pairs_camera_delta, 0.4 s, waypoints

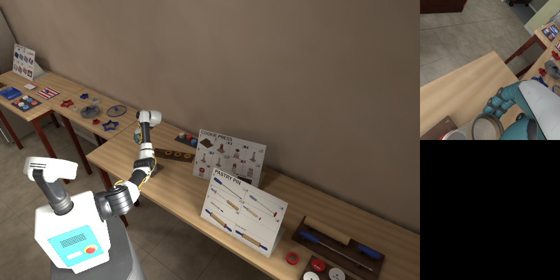R -406 15 1814, 6 76 64, -95 -15 26, 49, tips 15 13 125, 24 77 126, 7 77 126, -10 40 66, -22 39 60. Base. Camera 1380, -6 -76 -64

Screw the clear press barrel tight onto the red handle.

position x=+0 y=+1 z=+0 rotation rx=+0.0 ry=+0.4 rz=+0.4 grip=-19 thumb thumb_x=+4 thumb_y=+44 thumb_z=-14 index index_x=-2 index_y=-22 index_z=-6 middle middle_x=-1 middle_y=-23 middle_z=-8 ring ring_x=+0 ring_y=+0 ring_z=-3 little little_x=+1 little_y=+0 little_z=-3 | base forward=+0 left=+0 turn_left=+0.0
